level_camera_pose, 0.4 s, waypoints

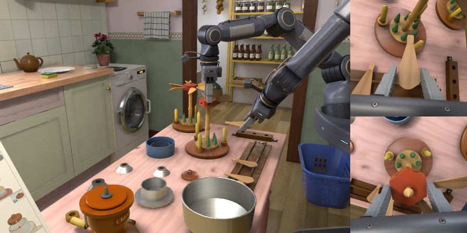R 120 267 1056, 0 100 1, 0 -1 100, 59. L 246 344 977, -40 78 48, 41 -32 86, 40. Base. Camera 482, 0 31 95, 100 1 0
R530567514500600501500499600059 L561586494460578548541468586040 B500500500

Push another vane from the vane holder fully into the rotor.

R530567514500600501500499600050 L556572498470572563542451576001
